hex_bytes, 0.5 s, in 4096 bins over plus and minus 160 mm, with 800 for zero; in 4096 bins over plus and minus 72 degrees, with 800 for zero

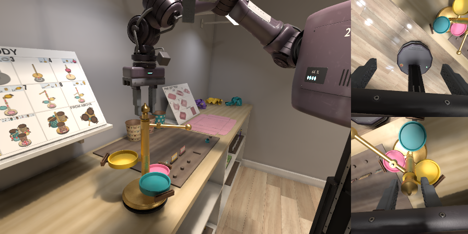R -83 137 508, 0 100 0, -71 0 -71, 38. L 26 -78 285, 0 100 0, -12 0 99, 110. Base. Camera 443, 1 29 96, 100 -4 0

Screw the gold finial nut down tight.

7FD8068098008017F7FFF800800800800800800000800800800
